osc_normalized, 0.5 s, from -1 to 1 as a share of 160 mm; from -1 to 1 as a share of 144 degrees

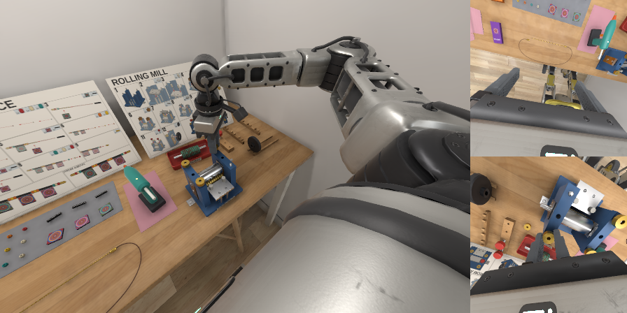R 415 -233 135, 0 0 -100, -62 79 0, 21. L 342 207 352, 0 0 -100, 0 -100 0, 110. Base. Head -40 46. Camera 101 -52 460, 53 -45 -72, -64 -77 0

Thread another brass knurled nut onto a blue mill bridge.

[0.000, 0.002, 0.002, 0.000, 0.000, -0.359, 1.00, 0.000, 0.000, 0.000, 0.000, 0.000, 0.000, -1.00, 0.000, 0.000, 0.000, 0.000, 0.000]
